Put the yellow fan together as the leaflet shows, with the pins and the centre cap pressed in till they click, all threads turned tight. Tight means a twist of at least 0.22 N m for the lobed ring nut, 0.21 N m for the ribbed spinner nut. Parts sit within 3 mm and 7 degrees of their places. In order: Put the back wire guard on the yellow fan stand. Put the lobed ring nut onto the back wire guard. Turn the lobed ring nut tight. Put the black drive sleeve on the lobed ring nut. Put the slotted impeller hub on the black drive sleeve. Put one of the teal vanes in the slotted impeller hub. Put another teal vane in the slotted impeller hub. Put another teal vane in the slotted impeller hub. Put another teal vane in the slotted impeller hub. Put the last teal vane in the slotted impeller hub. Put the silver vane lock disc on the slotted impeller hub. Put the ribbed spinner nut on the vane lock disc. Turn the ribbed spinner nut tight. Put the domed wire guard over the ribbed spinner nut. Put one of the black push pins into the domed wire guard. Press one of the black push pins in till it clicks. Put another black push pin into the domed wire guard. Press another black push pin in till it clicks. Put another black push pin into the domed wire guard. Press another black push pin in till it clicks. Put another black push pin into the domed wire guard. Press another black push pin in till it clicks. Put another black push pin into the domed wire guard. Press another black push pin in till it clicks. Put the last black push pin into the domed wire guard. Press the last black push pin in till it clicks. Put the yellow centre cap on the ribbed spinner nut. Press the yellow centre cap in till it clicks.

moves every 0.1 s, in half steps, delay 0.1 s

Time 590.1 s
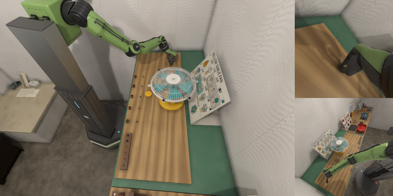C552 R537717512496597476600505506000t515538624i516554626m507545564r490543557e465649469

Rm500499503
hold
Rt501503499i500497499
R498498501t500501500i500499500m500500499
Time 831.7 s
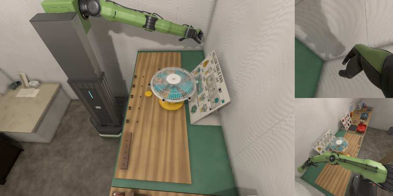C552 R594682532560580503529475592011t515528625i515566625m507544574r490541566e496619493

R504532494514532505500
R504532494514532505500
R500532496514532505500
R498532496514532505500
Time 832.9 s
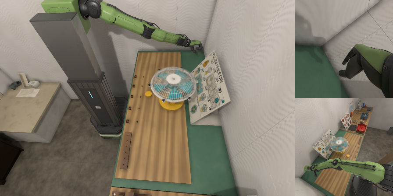C552 R593702523546587485584462540011t515528625i515566625m507544574r490541566e490634497

R494516468504536502500
R494510468504536500500
R494506466504536500500
R492504464504536500500
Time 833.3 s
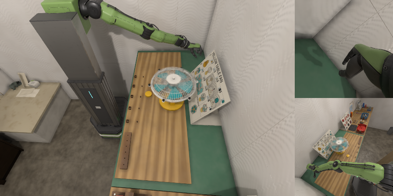C552 R592705516540588476591462515011t515528625i515566625m507544574r490541566e489637500

R490502461502536500500
R488498461502536498500
R488496461502536498500
R486494461500534498500
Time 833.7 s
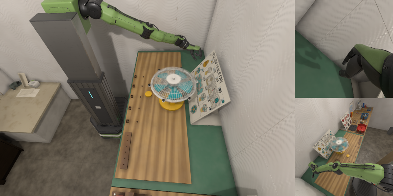C552 R590706507534589469592461489011t515528625i515566625m507544574r490541566e489638503

R482494463500536498500
R478494463500536498500
R476494465500536498500
R472494465498536498500
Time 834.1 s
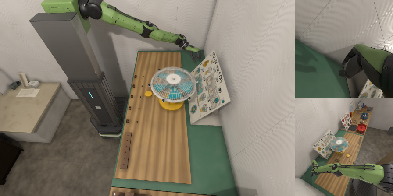C552 R586705499526589461585460465011t515528625i515566625m507544574r490541566e488638507

R468494466498536498500
R466494468498536500500
R463492470498536500500
R459492472496536500500
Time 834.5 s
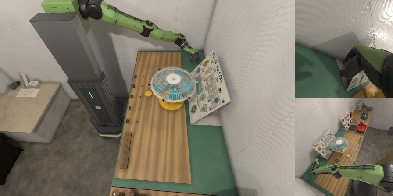C552 R580704492517588456574459447011t515528625i515566625m507544574r490541566e488637510

R457492474496536498500
R455492474496536498500
R451492472494536500500
R449492473492534500500
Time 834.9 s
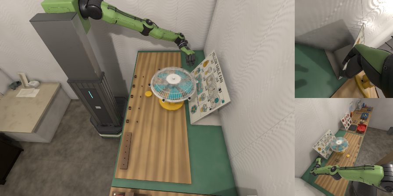C552 R571702486506587451557457430011t515528625i515566625m507544574r490541566e488637513

R449492473492534500500
R453492476492530500500
R461492480492526500500
R465492484494522500500
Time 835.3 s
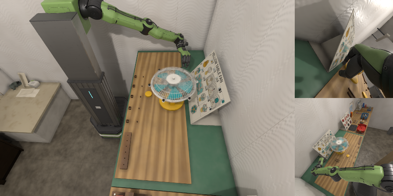C552 R559700480492584446537452421011t515528625i515566625m507544574r490541566e488637515

R471492487494518500500
R482496493496510500500
hold
hold
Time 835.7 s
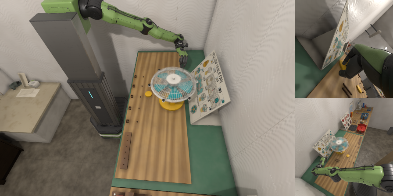C552 R554699478487582444528449419011t515528625i515566625m507544574r490541566e488636516

hold
hold
hold
R500498500
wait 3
R496492494498502504500t501492500i500508500
R491482488496504510500t501483500i500516500
R485474481491508514500t500476500i500524500
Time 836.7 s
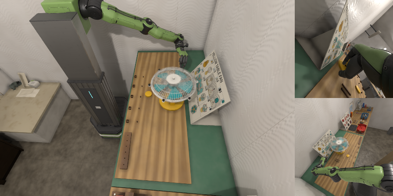C552 R554699477486581444529449419013t515527625i515567626m507544574r490541566e488636516

R481470481489508515500t500476500i500524500
R481468481491508518500
R479468483491510520500
R479466483491510520500
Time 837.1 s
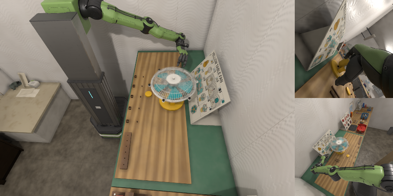C552 R550692473474575440530447421054t515500625i515595626m507544574r490541566e489634515

R479466485491510520500
R479466485493512518500
R479468485493512518500
R479468483491510518500
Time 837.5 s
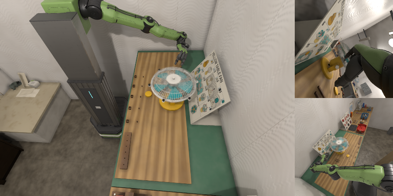C552 R544684469457566438531447421057t515498625i515596626m507544574r490541566e490633514

R481470479489510515500
R485474473489508511500
R488480467488504509500
R490484463486502505500
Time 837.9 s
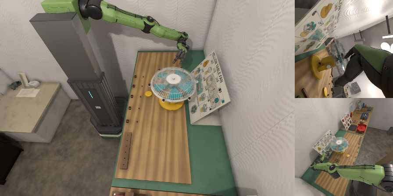C552 R541678464447556437532444424057t515498625i515596626m507544574r490541566e491632512

R492486462484500503500
R494484460484500501500
R494484462486500501500
R496486466488500501500
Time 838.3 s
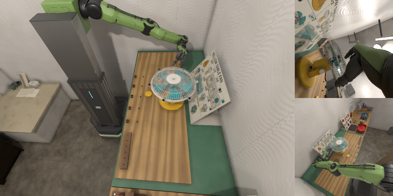C552 R539674456445547431533436430057t515498625i515596626m507544574r490541566e491633508

R495490474490500501500
R497494484
hold
hold
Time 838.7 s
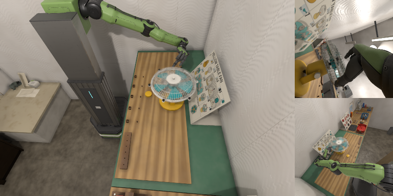C552 R539672451445543429533433434057t515498625i515596626m507544574r490541566e490634505

hold
R498498494494498500500
R497496484490498498500
R495496478488498495500
R493494474488500495500
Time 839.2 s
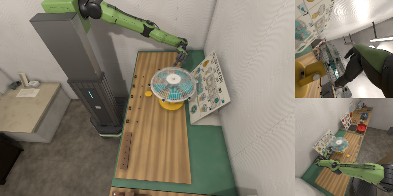C552 R538672450445541427534431436057t515498625i515596626m507544574r490541566e490635504

R493494476488500495500
R495494478490498496500
R497496482492498496500
R497496486494500496500
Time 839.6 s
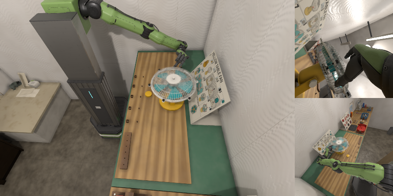C552 R537671444448536423531424443057t515498625i515596626m507544574r490541566e489637501

R497496490496500500500
R498494492496500502500
R498494494
R500492496498500502500
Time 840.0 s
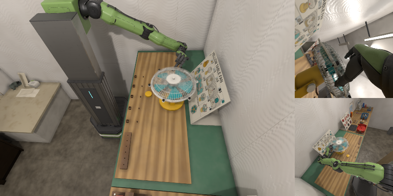C552 R537670441448534422531422446057t515498625i515596626m507544574r490541566e489637499

R500492496
R498492494500500504500
R498492494t499503500
R498492494498502502500t498505500
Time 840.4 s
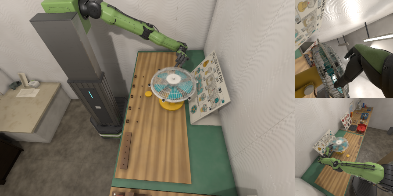C552 R537669441448533421531422446061t516494624i515596626m507544574r490541566e489637499

Rt497508501
Rt497509501
Rt496510501
Rt496511502
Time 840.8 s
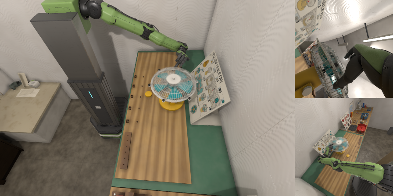C552 R537668440446531422532422447063t517492623i515596626m507544574r490541566e489637499

Rt495511502
Rt495512502
Rt495513502
R498494496500500502500t495514501
R498490492500500506500t494515501
R499484488498500506500t494516501
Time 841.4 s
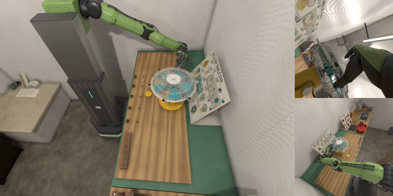C552 R537668440446531422532422447062t517493624i515596626m507544574r490541566e489637499

R499482486498500506500t494516501
R499482486498502506500
R499480486496502504500t494515501
R499480486496500504500t494515501
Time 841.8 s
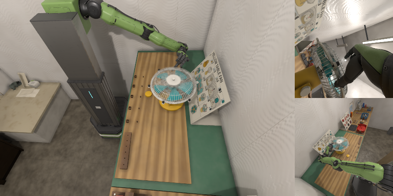C552 R537666438444527422535422448059t516496624i515596626m507544574r490541566e489637497

R499480486496500504500
R499480486496500504500
R499480486496500504500
R499482488496500504500
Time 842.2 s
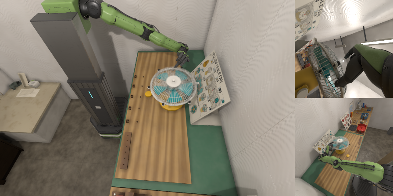C552 R537663435443524421536421450058t515497624i515596626m507544574r490541566e489636496

R499484490496500502500t495515502
R498486492498500502500
R498488492498500502500
Rt496514501
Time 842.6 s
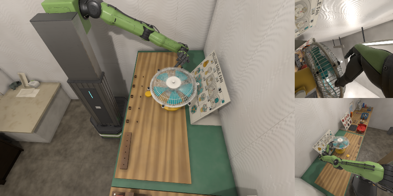C552 R537660433442520421538421452057t514498625i515596626m507544574r490541566e489636495

hold
hold
Rt496512500
hold
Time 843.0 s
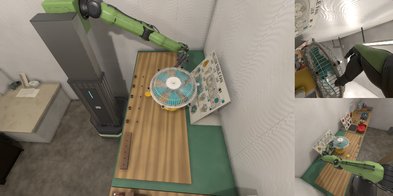C552 R537660433442519421538420453056t515499625i515596626m507544574r490541566e489636494

hold
Rt495512500
hold
hold
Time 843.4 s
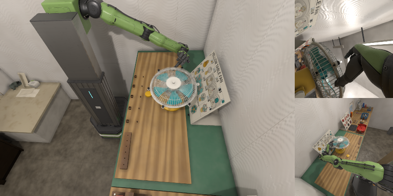C552 R537660433442519421538420453057t515498624i515596626m507544574r490541566e489636494

hold
R498492498500500502500
R498488494498500502500
R498486492498500502500
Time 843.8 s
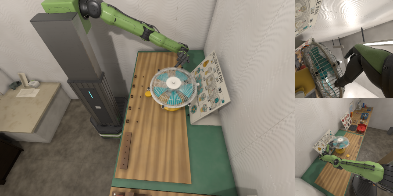C552 R537660432442519421538420453058t516497624i515596626m507544574r490541566e489636494

R499486490496500502500
R497484490496500504500t494514501
R497486490496500502500
R497486490496500502500t493514501
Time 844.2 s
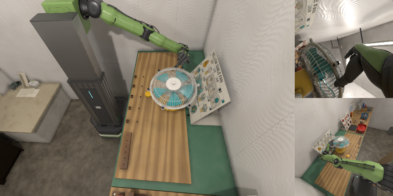C552 R537657430442516420539419456058t516497624i515596626m507544574r490541566e489636493

R499486490496500502500
R498488492
R498492494498500500500t493515501
R498494498
